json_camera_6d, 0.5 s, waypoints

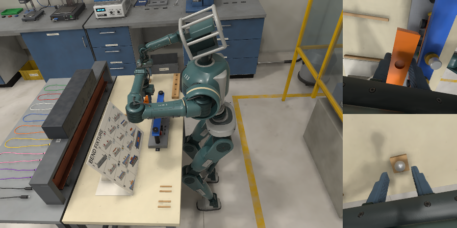R -183 -302 1891, 9 74 67, -99 3 11, 45. L -148 -70 1496, 8 74 67, 99 4 -17, 34. Base. Camera 1099, -9 -74 -67
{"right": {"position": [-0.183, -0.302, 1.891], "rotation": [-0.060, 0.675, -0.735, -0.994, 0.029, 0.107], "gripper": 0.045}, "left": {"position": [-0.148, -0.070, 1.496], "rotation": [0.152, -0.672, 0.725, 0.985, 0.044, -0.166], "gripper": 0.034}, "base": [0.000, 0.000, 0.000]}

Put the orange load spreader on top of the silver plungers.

{"right": {"position": [-0.183, -0.302, 1.891], "rotation": [-0.060, 0.676, -0.734, -0.994, 0.028, 0.107], "gripper": 0.045}, "left": {"position": [-0.126, -0.065, 1.448], "rotation": [0.063, -0.675, 0.735, 0.995, -0.015, -0.099], "gripper": 0.000}, "base": [0.000, 0.000, 0.000]}
